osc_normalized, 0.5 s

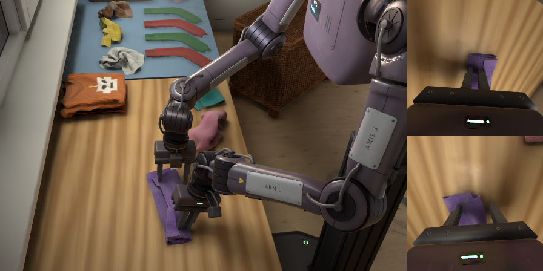R 441 -97 778, 8 0 -100, -100 0 -8, 63. L 427 83 784, 32 4 -95, 94 10 32, 12. Base. Camera 502 819 1717, -12 -75 -65, -99 14 3

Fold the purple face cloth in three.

[0.000, 0.000, 0.000, 0.000, 0.000, 0.000, -0.14, 0.022, 0.004, -0.007, -0.011, 0.080, -0.014, 0.66, 0.000, 0.000, 0.000]
